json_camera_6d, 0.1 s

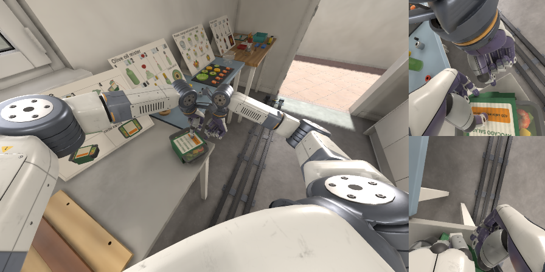R 11 7 650, -56 78 28, 59 13 80, 0, tips 22 45 80, 18 48 125, 6 44 74, -10 40 66, -22 39 59. L -39 -13 623, -14 84 52, -41 43 -81, 24, tips 14 -18 124, 15 -71 125, 6 -43 67, -10 -41 60, -21 -41 54. Base. Camera 1305, 0 -65 -76
{"right": {"position": [0.011, 0.007, 0.650], "rotation": [-0.583, -0.617, 0.529, 0.586, 0.133, 0.800], "gripper": 0.000, "thumb": [0.022, 0.045, 0.080], "index": [0.018, 0.048, 0.125], "middle": [0.006, 0.044, 0.074], "ring": [-0.010, 0.040, 0.066], "little": [-0.022, 0.039, 0.059]}, "left": {"position": [-0.039, -0.013, 0.623], "rotation": [0.903, 0.325, -0.282, -0.407, 0.430, -0.806], "gripper": 0.024, "thumb": [0.014, -0.018, 0.124], "index": [0.015, -0.071, 0.125], "middle": [0.006, -0.043, 0.067], "ring": [-0.010, -0.041, 0.060], "little": [-0.021, -0.041, 0.054]}, "base": [0.000, 0.000, 0.000]}

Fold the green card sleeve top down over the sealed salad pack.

{"right": {"position": [0.011, 0.007, 0.651], "rotation": [-0.583, -0.616, 0.530, 0.586, 0.134, 0.799], "gripper": 0.000, "thumb": [0.022, 0.045, 0.081], "index": [0.018, 0.048, 0.125], "middle": [0.006, 0.044, 0.075], "ring": [-0.010, 0.040, 0.066], "little": [-0.022, 0.039, 0.059]}, "left": {"position": [-0.040, -0.010, 0.626], "rotation": [0.899, 0.331, -0.286, -0.413, 0.429, -0.803], "gripper": 0.008, "thumb": [0.015, -0.024, 0.124], "index": [0.015, -0.067, 0.124], "middle": [0.006, -0.044, 0.066], "ring": [-0.010, -0.042, 0.058], "little": [-0.021, -0.041, 0.054]}, "base": [0.000, 0.000, 0.000]}
